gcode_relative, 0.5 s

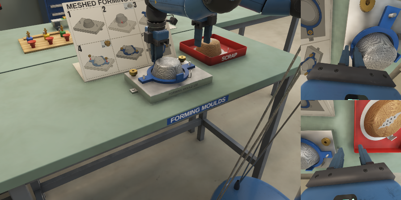R 416 -221 99, 0 0 -100, -33 -94 0, 46. L 536 -53 63, 0 0 -100, -88 48 0, 15. Base. Camera 87 752 478, 43 -72 -55, -86 -50 -2

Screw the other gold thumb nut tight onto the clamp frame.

T1 G91 G1 X19.0 Y26.2 Z-3.9 A0.0 B0.1 C5.1 S45.7
T2 G91 G1 X9.7 Y24.1 Z41.9 A-0.1 B-0.2 C20.1 S15.4
